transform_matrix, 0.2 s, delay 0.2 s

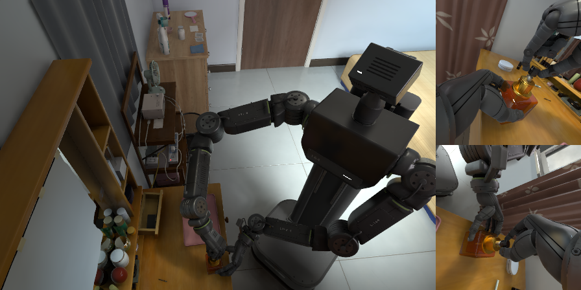R 560 -139 866, 39 14 -91, -35 94 -1, 8, tips 12 26 104, 13 54 106, 5 38 53, -9 35 47, -18 35 43. L 550 -131 792, 72 -57 -41, -62 -78 -1, 54, tips 16 -8 105, 16 -76 107, 4 -73 105, -10 -74 102, -23 -72 92. Base. Camera 771 92 1805, -47 -46 -75, -70 72 0
right matrix: -0.853 -0.350 0.388 0.560 -0.323 0.937 0.135 -0.139 -0.411 -0.010 -0.912 0.866; gripper: 0.008; thumb: 0.012 0.026 0.104; index: 0.013 0.054 0.106; middle: 0.005 0.038 0.053; ring: -0.009 0.035 0.047; little: -0.018 0.035 0.043
left matrix: 0.315 -0.622 0.717 0.550 -0.256 -0.783 -0.567 -0.131 0.914 -0.005 -0.406 0.792; gripper: 0.054; thumb: 0.016 -0.008 0.105; index: 0.016 -0.076 0.107; middle: 0.004 -0.073 0.105; ring: -0.010 -0.074 0.102; little: -0.023 -0.072 0.092
base: 0.000 0.000 0.000

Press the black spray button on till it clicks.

right matrix: -0.852 -0.352 0.387 0.560 -0.325 0.936 0.136 -0.140 -0.411 -0.010 -0.912 0.880; gripper: 0.015; thumb: 0.013 0.020 0.104; index: 0.013 0.060 0.106; middle: 0.005 0.037 0.060; ring: -0.009 0.034 0.053; little: -0.018 0.033 0.048
left matrix: 0.315 -0.621 0.718 0.550 -0.258 -0.784 -0.565 -0.131 0.913 -0.007 -0.407 0.790; gripper: 0.038; thumb: 0.012 -0.035 0.099; index: 0.016 -0.067 0.108; middle: 0.004 -0.062 0.104; ring: -0.010 -0.071 0.102; little: -0.024 -0.073 0.092
